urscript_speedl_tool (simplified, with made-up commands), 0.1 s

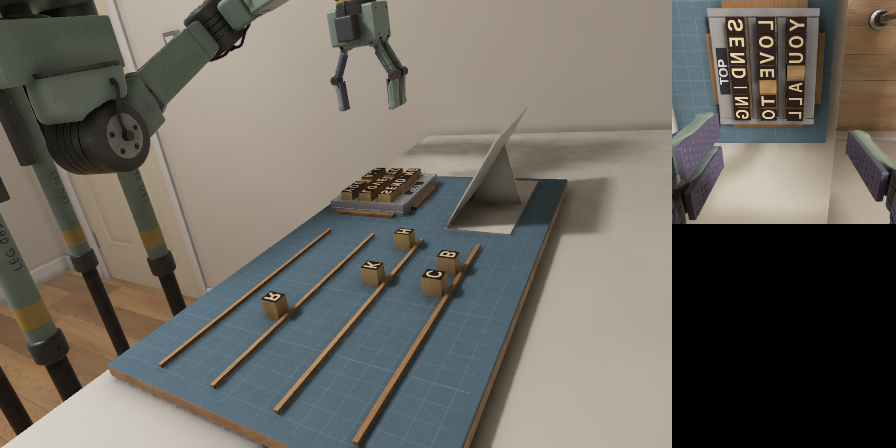R 38 117 777, 1 100 0, -85 1 53, 90. Base. Camera 295, -6 39 92, 99 16 0

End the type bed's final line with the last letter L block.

halt
